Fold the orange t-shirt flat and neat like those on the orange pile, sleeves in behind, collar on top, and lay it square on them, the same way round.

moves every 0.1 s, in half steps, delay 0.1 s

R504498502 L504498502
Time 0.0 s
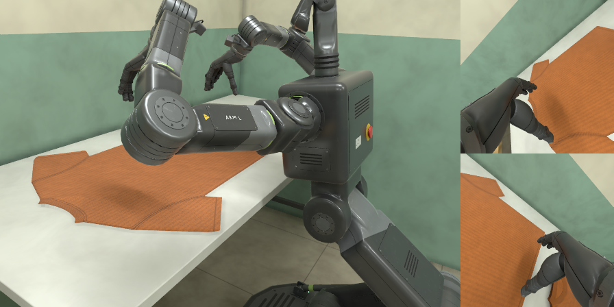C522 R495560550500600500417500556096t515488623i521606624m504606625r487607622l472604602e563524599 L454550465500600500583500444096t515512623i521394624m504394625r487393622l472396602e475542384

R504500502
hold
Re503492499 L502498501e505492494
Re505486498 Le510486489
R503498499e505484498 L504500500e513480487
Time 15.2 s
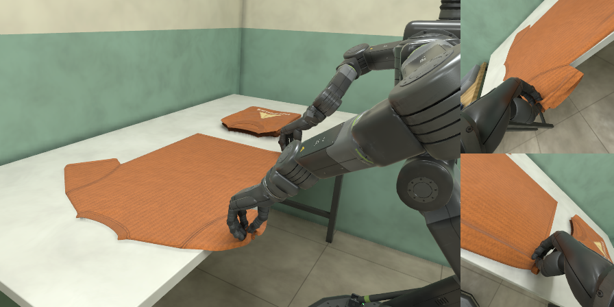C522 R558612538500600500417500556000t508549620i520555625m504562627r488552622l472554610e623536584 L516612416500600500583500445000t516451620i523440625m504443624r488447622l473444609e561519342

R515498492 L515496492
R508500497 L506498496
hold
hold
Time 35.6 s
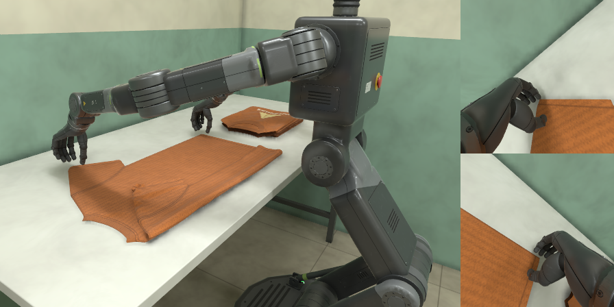C522 R476609593500600500417500556040t515520624i521574625m504574625r488575622l473577609e563528610 L384610507500600500583500444039t515480624i521426625m504426625r488425622l472423609e461541444

hold
R503502499 L503500499
R503508499 L503506499
R503514499 L502512501
R503516499 L502516501
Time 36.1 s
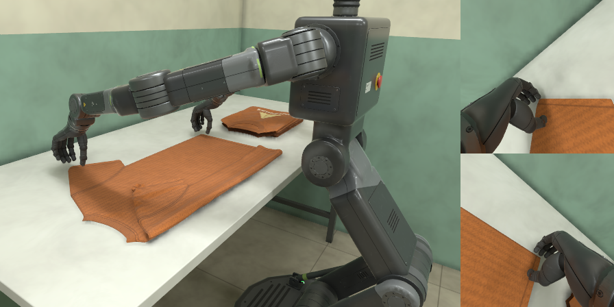C522 R476611593500600500417500556040t515520624i521574625m504574625r488575622l473577609e563530610 L383611507500600500583500444039t515480624i521426625m504426625r488425622l472423609e462542445

R503516499 L504516502
R502516501 L503516499
R502514501 L503512499
R502512501 L503510499
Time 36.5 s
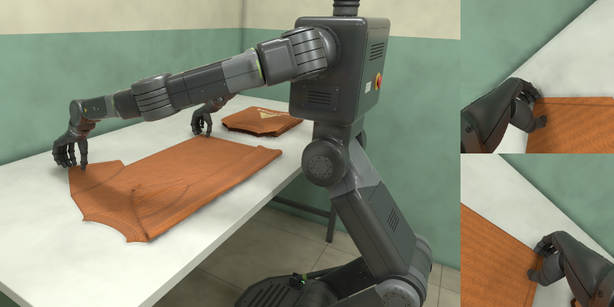C522 R476615593500600500417500556040t515520624i521574625m504574625r488575622l473577609e562531609 L383615507500600500583500444039t515480624i521426625m504426625r488425622l472423609e462544446

R503506499
hold
hold
Lt500501501
Rt500502500i500498500m500498500r500498500l500498500 Lt500499500i500502500m500502500r500502500l500502500
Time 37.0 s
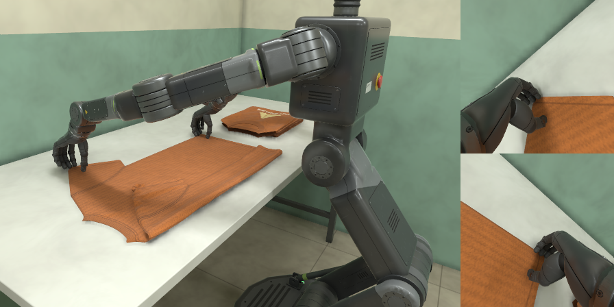C522 R476615593500600500417500555039t515520624i521574625m504574625r488575622l473577609e562532609 L383616507500600501583500444039t515480624i521426625m504426625r488425622l472423609e462545447

Rt501508499i500496500r500493500l500494500 L505500498t501494499m500501500r500506500l500505500
R505502498t502518496i500491498m500495499l500494500 Lt502481496i500509499m500504499
Rt503530491i500485496m500492498l500495500 L506500496t503470491i499515497m500507498l500504500
R505500498t503532488i499482495m500490497r500496500l500496500 L506500496t503468488i499518495m500510497r500503500l500503500
R507500499t502522491m500491498r500496500l500496500 L506498496t502477490i499515495m500510498r500504500l500505500
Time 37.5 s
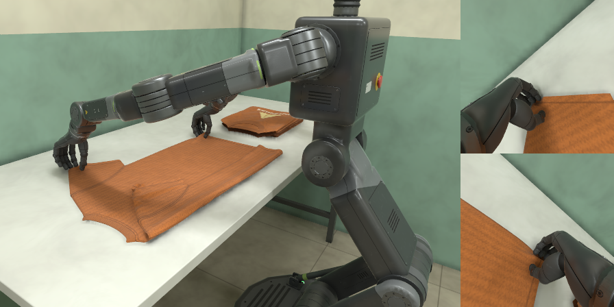C522 R477616593500600500417500555017t516535621i521565624m504569624r488568622l472571609e562532609 L384616507500600501583500444017t516464621i521434624m504429624r488430622l472428609e462545446

R508498497t501509497i500492498m500493499r500494500l500494500 L505496498t501490496i500509497m500507499r500506500l500506500
Rt501504499i500492498m500497500r500495500l500494500 L506496496t501494499i500508498m500504500r500506500l500505500
R505498498t500501501i500493499r500495500l500495500 Lt500496500i500508499m500502501r500505500l501505500e496492498
R505498498t500499502i500494500m500499501r500496500l500496500 L505498498t500498500r500504500l501504500
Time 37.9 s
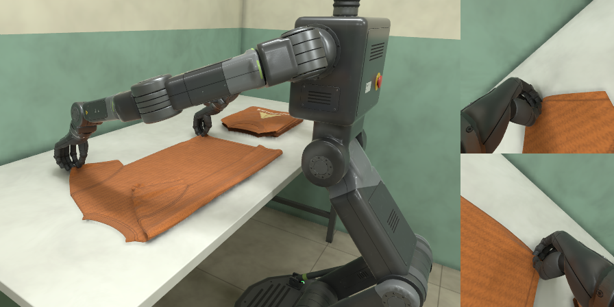C522 R477616592500600500417500556000t517548618i521561623m504560623r488563622l472565609e563532609 L385616507500600500583500444000t517451617i520439623m504439622r488436622l472434609e462545445

R505498498i500494499l500497500 L507498499t500497500i500509498m500502501r500504500l500504500
R504498496t500501500i500493498m500498500r500497500l500497500 L508498497t500498500i500508498r500504500l500503500
R504500496t500503499i500493498m500497500r500497500l500497500 Lt500496499i500509497m500502500l500503500
R506500496 L506498496t500494498i500510497m500503500r500502500
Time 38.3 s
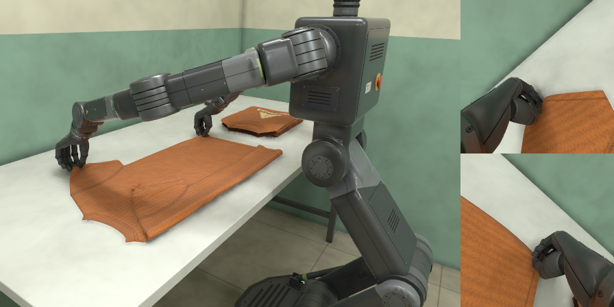C522 R478616592500600500417500556000t517546620i521559624m504559624r488559622l472560609e563532610 L385616506500600501583500444000t517452619i521440624m504441623r488441622l472439609e462543443

Rt500507498i499491498m500497500 Lt501491496i500512496m500504499l500502500
R505500498t502518492i499485495m500494498r500499500l500499500 L506500496t502483492i499516494m500506498r500501500
R505500498t502520490i499484493m500494497r500499500l500499500 Lt502482490i499518493m500505498r500502500l500502500
R507500499t503522488i499482492m500493497r500498500l500498500 L505500498t502481490i499519493m500504499
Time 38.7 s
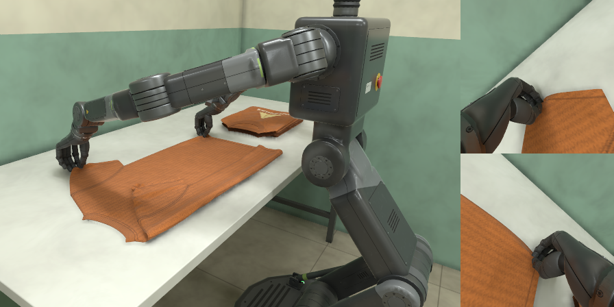C522 R479616591500600500417500555000t517546620i521559625m504557624r488556622l472558609e564532610 L386616506500600501583500444000t517452619i521440625m504445623r488443622l472441609e462543442

R505500498i498481492r500497500l500498500 L505500498t503481489m501504498r500502500l500502500
R505500498 L508500497t503481490i498520492m501504499r500502500l500502500
R506500496t503522488m501494497l500498500 Lr500502500l500502500
Ri501480492m501493498 L505500498t503481490m500505498
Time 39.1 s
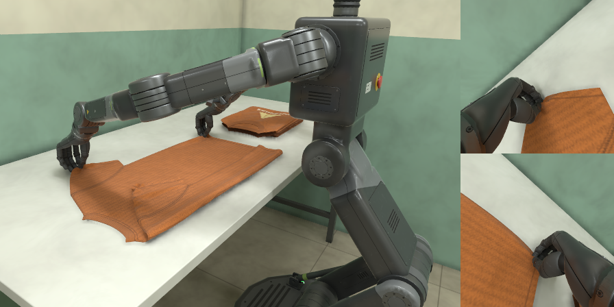C522 R479616591500600500417500555000t515547620i519559625m504555623r488553622l472556609e564532610 L387616505500600501583501444000t516449619i523441625m505446623r488446622l472444609e462543441

Li498520492r500502500l500501500
Ri501479492r500499500 Ll500501500
Rt503523488m500493497l501499500 Lt503481489m500506498
Li495517492r500501500l500502500
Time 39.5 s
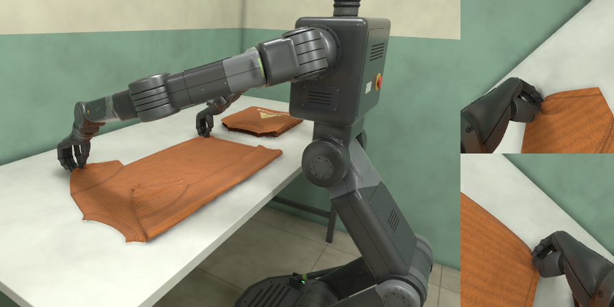C522 R480616591500600500417500556000t517548620i523558625m504554624r488553622l472555609e564532610 L387616505500600501583500444000t515446618i525444625m504447623r488448622l472445609e462543440

Rm501492496r500499500l500499500 Lt503489494i496510496m501506498r500501500
Rt502523487i494481492r500498500l500498500 Li497510496m501506498
Lt501515509i500497503m500501502r500505500l500504500
Rm500491496 Li500498503m500502502
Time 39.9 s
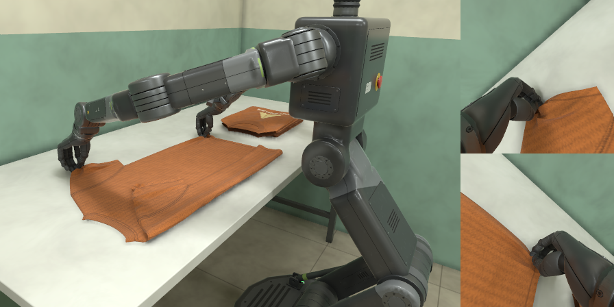C522 R480616591500600500417500556000t518549620i527556625m504555624r488551622l472553609e564532610 L387616505500600500583500444000t514441616i521451623m504447624r488449622l472447609e462543441

Rt502523487 Lt501514508i499500502m500503501
Lt501510506i499504500m501505500l501502500
Lm501505500
Rr500499500l500499500 Lt502505501i498508497m501504498
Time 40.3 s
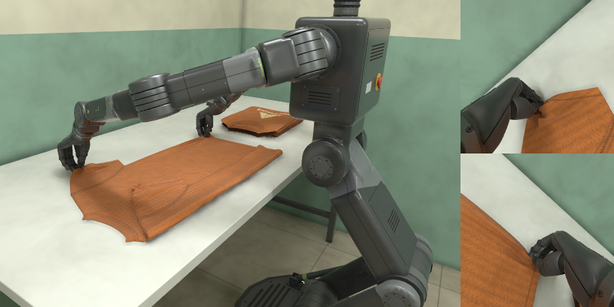C522 R480616591500600500417500555000t517549620i529554625m504555625r488550622l472552609e564532610 L387615505500600501583500444000t514444620i522448626m503449626r487453622l472451609e462543441

Ri490484493 Lt503490495i497517493m501510496
Rm501490496 Lt505477487i496524489m502513493
Rt503523487 Lt505475486i496524488
Ri498479490
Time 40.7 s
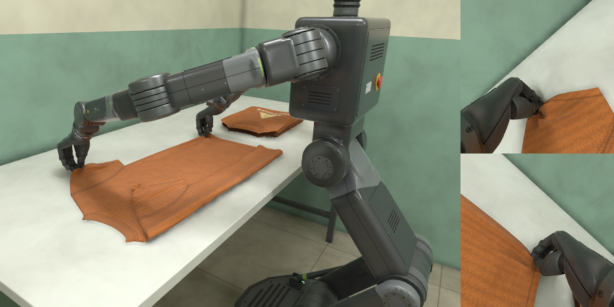C522 R480615591500600500417500555000t514550620i521556626m503555625r488549622l472551609e564532610 L387615505500600501583501444000t513444620i522450626m502451626r487453622l473451609e462543441

Rm502489495
L503500499
R504494500 L509484496
R505488498 L513466491501500503500
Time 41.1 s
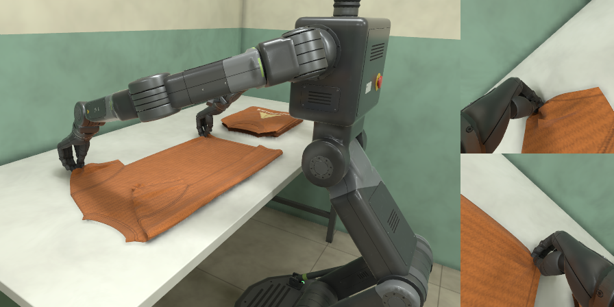C522 R480615591500600500417500556000t514550620i523556626m503556626r488549622l472551609e564532610 L387615505500600500583500444000t512442620i522452625m502452626r488453622l473451609e462543441

R504488497m501488494 L510468494
R503492499
hold
hold
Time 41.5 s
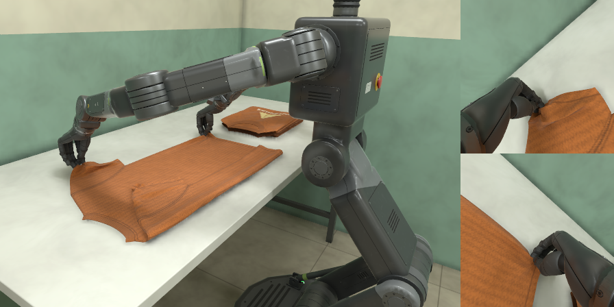C522 R480614590500600500417500555000t515550620i523556626m503556626r488549622l472551609e565531610 L388611504499600501583502444000t512441620i522451625m502452626r488453622l473451609e462541436

hold
R503498499
Lt507478487i497520490
L503496499t506485491i497516492m503508495r500498500l499498500
Lt504499499i498508496m502503497r500497500l500497500
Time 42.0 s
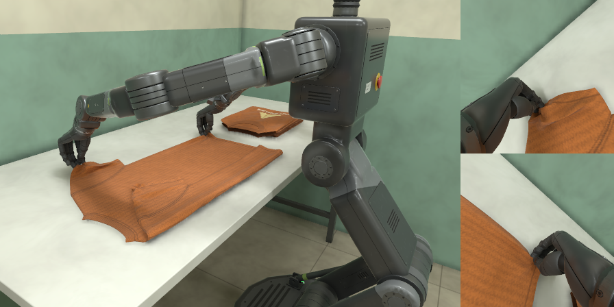C522 R480614590500600500417500555000t514550620i523556626m503556626r488549622l472551609e565531610 L388611504499600501583502444000t512441620i522451625m502452626r488453622l473451609e462541436

L502494501t502518504i500493501m501494499r500491500l500493500
L504494502t501516505i500495501m500496500r500496500
L503494504t501520505i500493500m500493500r500493500l500494500
L503494504498500499500t501518506i500496501m501496501r500499500l500498500
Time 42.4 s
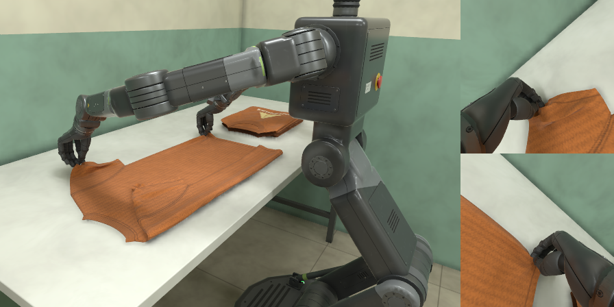C522 R480614590500600500417500556000t514550620i523556626m503556626r488549622l472551609e565531610 L388611504499600501583502444000t514443619i522450625m503450625r488447622l473445609e462540436

L503492504t501523506i500491501m500492501r500494500l500494500
L503492504t501520507i500493502m500496502r500499500l500499500
Lt501524507i499489502m500491502r500494500l500494500
L504494502t501520507i499492502m500495501r500500499l500499500
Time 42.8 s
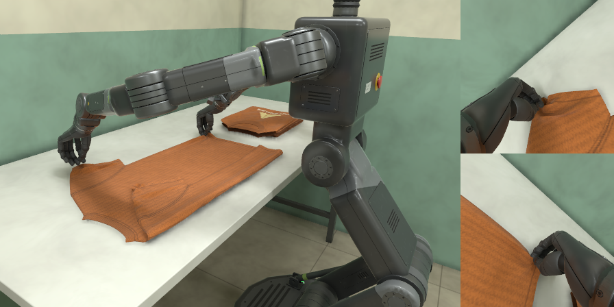C522 R480614590500600500417500556000t514550620i523556626m503556626r488549622l472551609e565531610 L388610505499600500583501444000t514444617i522450623m503448624r488443622l473441609e461540437

L502492501t501525507i500488502m500491501r500494500l500494500
L502492501t501521508i500491503m500494502r500501500l500499500
L504494502499500497500t500526507i501486504m500490502r500495500l500496500
L504496502t500532507i502481505m499485503r500491500l500492500
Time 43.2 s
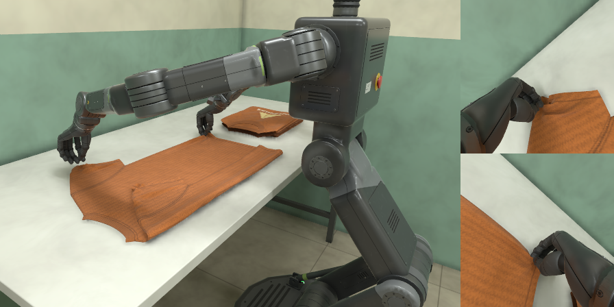C522 R480614590500600500417500555000t514550620i523556626m503556626r488549622l472551609e565531610 L388609505499600500583500444000t514444617i521450622m503447623r487440622l472437609e461540437

Lt500532506i502475504m500483502l500487500
Lt499539506i502474505m499477503r500488500l500485500
Lt500522501i500484501m501485501r500489500l500488500
Li499492500r500490500
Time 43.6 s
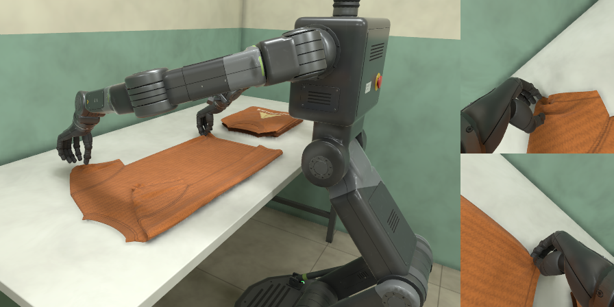C522 R480614590500600500417500555000t514550620i523556626m503556626r488549622l472551609e565531610 L388609505501600500583499444042t513481622i523424627m503424626r487426622l472421610e461540437

Lm501496500
Lt501501501i499499499r500498500
Li499500499
L504500502
L504504500t501499501i499500499
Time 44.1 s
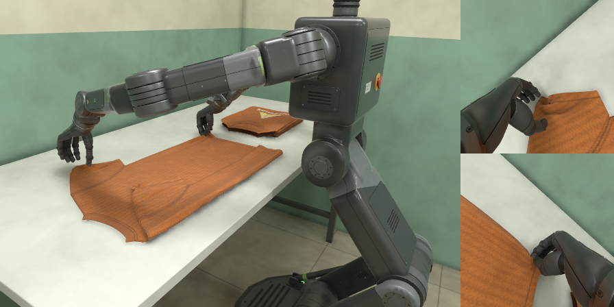C522 R480614590500600500417500555000t514550620i523556626m503556626r488549622l472551609e565531610 L388609505501600500583499444051t514486624i522421626m504420626r487420622l472418610e461540437

L504508500
L505510498
L507512499
L505514498
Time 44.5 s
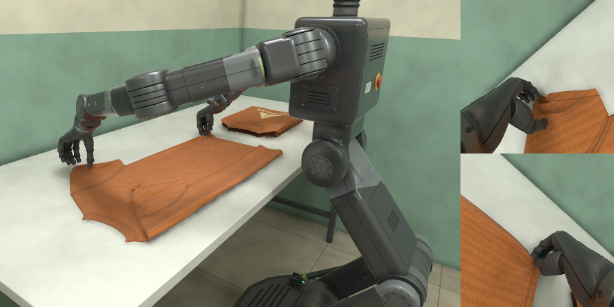C522 R480614590500600500417500555000t514550620i523556626m503556626r488549622l472551609e565531610 L389612505501600500583499444050t515486624i521421625m504420626r487420622l472418610e462541437

L504514500
L506514501
L507512499
L505510498
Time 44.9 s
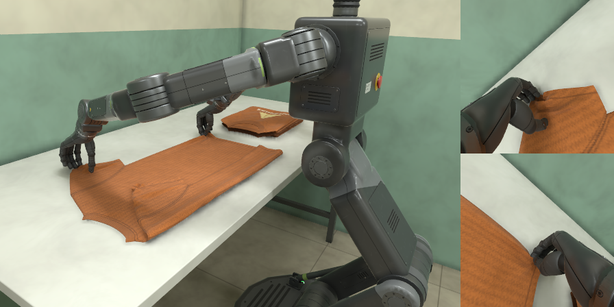C522 R480614590500600500417500555000t514550620i523556626m503556626r488549622l472551609e565531610 L390615505501600500583499444050t515485624i521421625m504420626r487420622l472418610e462542438

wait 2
Lm501500500
Lt501500500
L504504497m501501500l500499500
Lt501497500i500501500m500501500r500505500l500504500
L506504496t501492499i500504500m500502500l500506500
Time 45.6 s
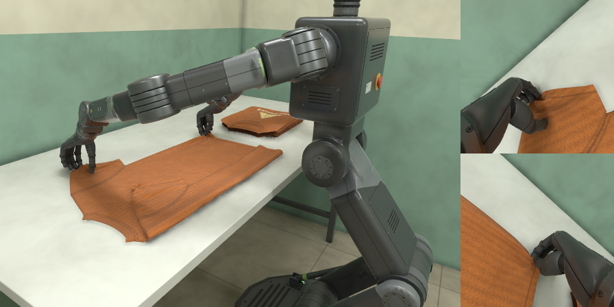C522 R480614590500600500417500555000t514550620i523556626m503556626r488549622l472551609e565532610 L390615505500600500583500444050t515486624i521421625m504421625r487420622l472418610e462543438

Lt501486498i500507499m500504499r500505500
L506504496t501485498i500508499m500505499r500503500l500504499
L506504496t501488498i500507499m500505499r500503500l500503500
L506502496t500492499i500506500m500505500r500504500l500504500
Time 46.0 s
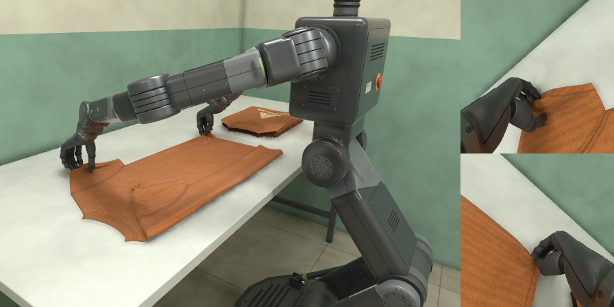C522 R480614590500600500417500555000t514550620i523556626m503556626r488549622l472551609e565532610 L390616505500600500583500444035t516475623i521426624m504424624r487426622l472424609e462543437

L506502496t500494499i500506500m500504500r500505500l500504500
L506502496t500495499i500506500m500504500r500505500l500505500
L506502496t500495499i500505500m500504500r500505500l500505500
L506502496t500496499i500504500m500504500r500504500l500504500
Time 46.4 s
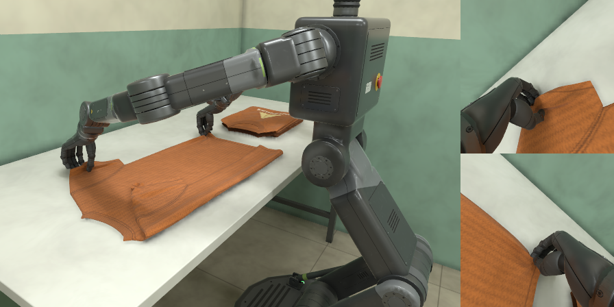C522 R480614590500600500417500555000t514550620i523556626m503556626r488549622l472551609e565531610 L391616505500600500583500444020t516466622i521433624m504430624r487431622l472429609e462543437

L506502496t500496500i500504500m500504500r500503500l500503500
L507502495m500503500r500503500l500503500
Lt500496500i500504500m500503500r500503500l500503500
L506502496t500496499i500504499m500503500r500504500l500504500
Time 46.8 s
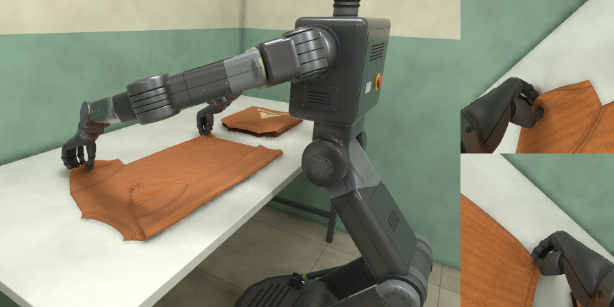C522 R480614590500600500417500555000t514550620i523556626m503556626r488549622l472551609e565531610 L391616504500600500583500444011t516462622i521437624m504434624r487435622l472433609e462543436

L506502496t500496499m500503500
L506502496t500496499i500503499m500503500r500503500l500503500
L504502496
L506502496t500497499i500503500m500502500r500502500l501502500
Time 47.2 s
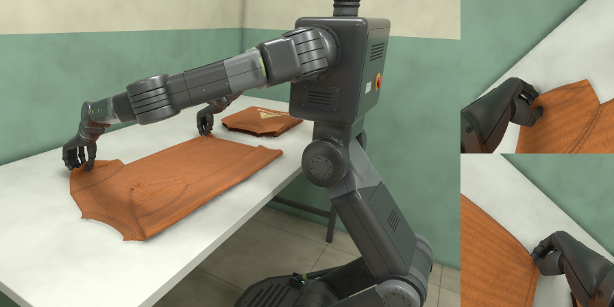C522 R480614590500600500417500555000t514550620i523556626m503556626r488549622l472551609e565531610 L392616504500600500583500444005t516459621i521440623m504438624r487439622l472437609e462543435

L507500495t500497499
Lm500502500r500502500l500502500
L506502496t500496499i499503500
Lm500502500
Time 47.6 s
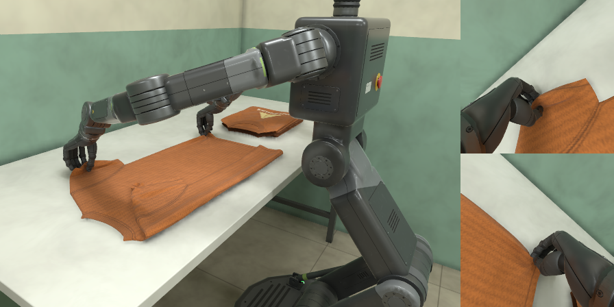C522 R480614590500600500417500556000t514550620i523556626m503556626r488549622l472551609e565531610 L392616504500600500583500444003t516458621i521442624m504440624r487442622l472440609e462543434

L506502496i500503499r500501500l500501500
Lt501495499i500504499m500502500r500502500l500502500
L504502496
hold
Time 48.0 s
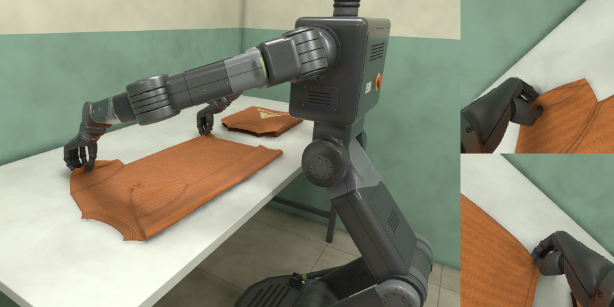C522 R480614590500600500417500556000t514550620i523556626m503556626r488549622l472551609e565531610 L393616503500600500583500444001t516458622i521442624m504441624r487443622l472441609e463543434

Lt500494498i500505498m500502499r500501500
Lm500503499r500501500l501501500
hold
Li499505499r500501500
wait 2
Li500506499
Lr500501500l500501500
Lt501493498i500506498
R503494499 L508490493499500502500m500503500
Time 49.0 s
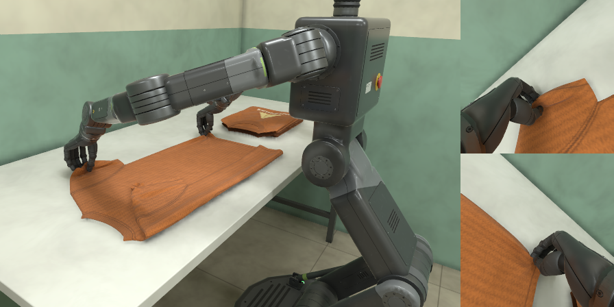C522 R480614590500600500417500555000t514550620i523556626m503556626r488549622l472551609e565531610 L393616503500600500583500444001t516458622i521442625m504442624r487445622l473443609e463543434

R504488497 L512468488501500503500
R506484496 L516450486503498504500r500501500
R509482496 L518446487504500504500t500492497i500507498l500501500
R509482496 L522452487502500505500r500501500e503474462
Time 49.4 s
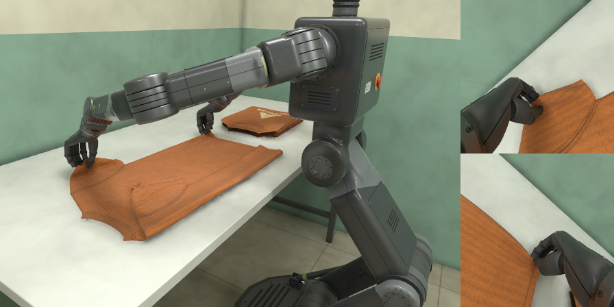C522 R481612590500600500417500555000t514550620i523556626m503556626r488549622l472551609e565531611 L394610501499600501583502445000t516458622i521442625m504443625r487446622l473444609e463540428

R510484494 L525454486503500504500
R510486494 L528456485503500504500m500503499
R512486495 L529460483503500504500r500501500
R512486495 L531462482503500504500
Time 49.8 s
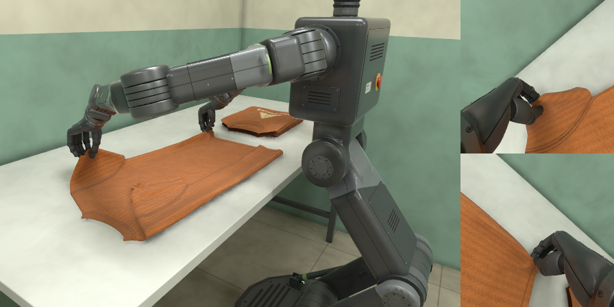C522 R482609589500600500417500556000t514550620i523556626m503556626r488549622l472551609e566529612 L399601498495600503583506445000t516458622i521442625m504443625r487447622l473445609e464535419

R512486495 L532462480503500504500i499507498l500501500
R513488493 L533464478503500504500
R514488494 L536468478503500504500
R514490494 L538472477503500504500t501491497
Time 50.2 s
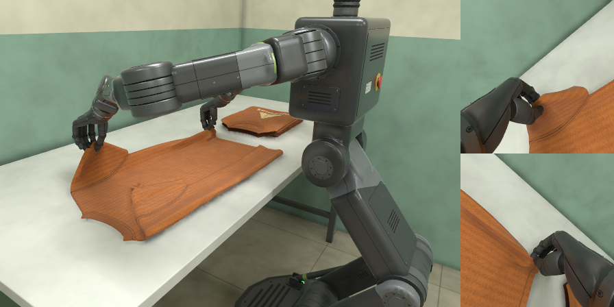C522 R484607587500600500417500556000t514550620i523556626m503556626r488549622l472551609e568528612 L405593494492600505583510445000t516458622i521443625m504444625r487448622l473446609e467532410

R514490494 L538476477503500504500
R515492492 L538480477503500504500i500508497m500503499
R515492492 L539482475503500504500
R513494491 L540486473503502504500r500501500
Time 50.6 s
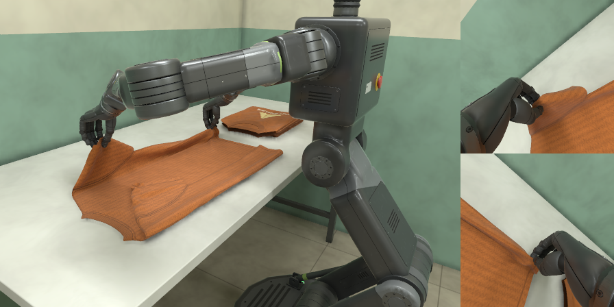C522 R487605586500600500417500556000t514550620i523556626m503556626r488549622l472551609e569527613 L413589489489599507583513445000t516458623i521442625m504444625r487448622l473446609e472530402

R513496491 L542488474503502504500
R515496492 L542492474504500506500
R518498491 L542496474
R517500493 L541500476503500504500
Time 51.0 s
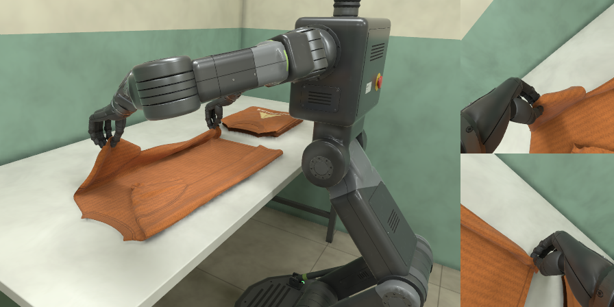C522 R490604584500600500417500555000t514550620i523556626m503556626r488549622l472551609e570527614 L421587484485598510582518445000t516458623i522443625m504444625r487448622l473446609e478528394

R515502492 L541504476503500504500
R515502492 L539508475503500504500
R515502492 L539512475503500504500
R514502494 L538514477503500504500
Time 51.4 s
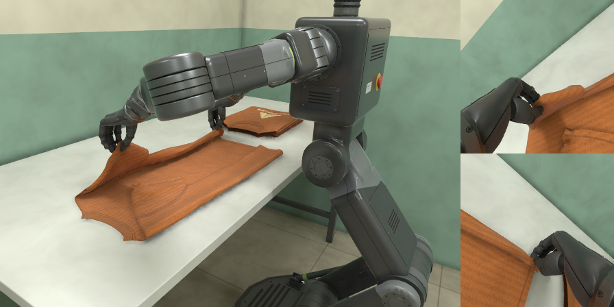C522 R492605582500600500417500555000t514550620i523556626m503556626r488549622l472551609e571527614 L429588478482598512581521446000t516458623i522443625m504444625r487449622l473446609e483526387

R513504493 L538518477503500504500
R513506493 L536522478503500504500
R513508493 L533524478503500504500
R512508495 L532528480503500504500
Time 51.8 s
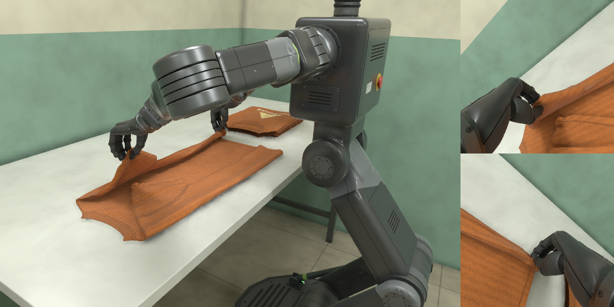C522 R495606580500600500417500556000t514550620i523556626m503556626r488549622l472551609e572528614 L437592473479597514581525446000t516458623i522443625m504444625r487449622l473446609e488524382

R512510495 L531530482502500505500
R512510495 L529532483502500505500
R511510496 L526534484503500504500
R509510496 L525536486504500504500
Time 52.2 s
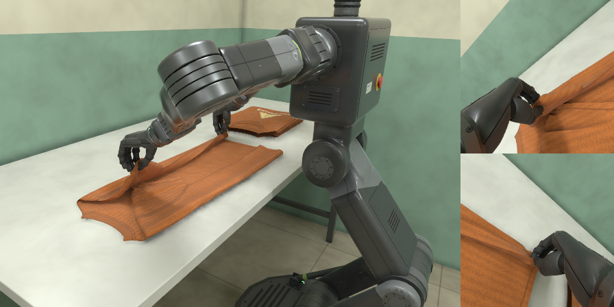C522 R497608579500600500417500555000t514550620i523556626m503556626r488549622l472551609e573530614 L443599469476596516580529447000t516458623i522443625m504444625r487449622l473446609e491523380

R509510496 L522536487
R508510497 L519536489503500504500t500491497
R505512498 L518538491502500505500
R504510500 L513528495
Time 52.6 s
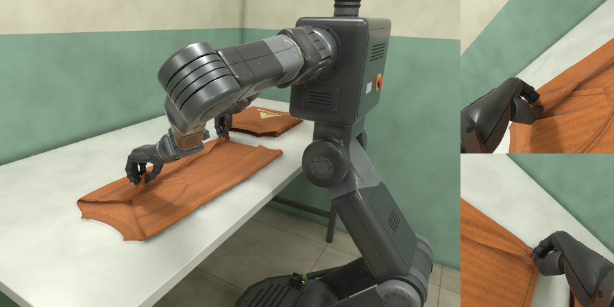C522 R499610578500600500417500556000t514550620i523556626m503556626r488549622l472551609e573531614 L447606466474595518579532448000t516458623i522443625m504444625r487449622l473446609e491524381

L507512499501502503500l500501500
hold
L500498500500500500500
hold
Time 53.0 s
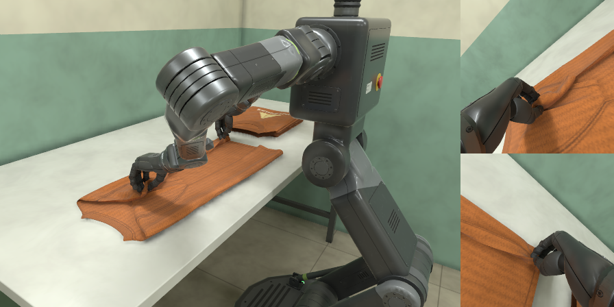C522 R499612578500600500417500556000t514550620i523556626m503556626r488549622l472551609e573532614 L449611465472594519578534447000t516457623i522442625m504444625r487449622l473447609e490526381

hold
hold
L499498502
R501500503
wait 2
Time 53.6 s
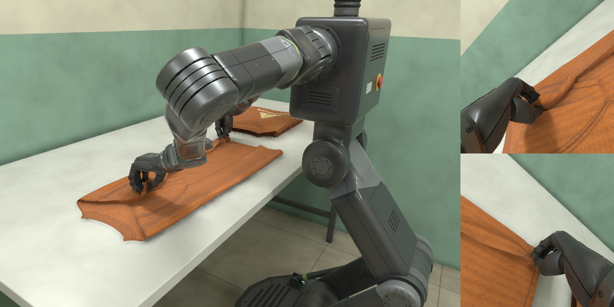C522 R499612578500600500417500556000t514550620i523556626m503556626r488549622l472551609e573532614 L448611465472594519578534448000t516457623i522442625m504444625r487449622l473447609e490526381

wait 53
R503500499 L504498500
R506500496 L508500497
R512500495 L513500493
R512502495 L515500492
R512502495 L514500494
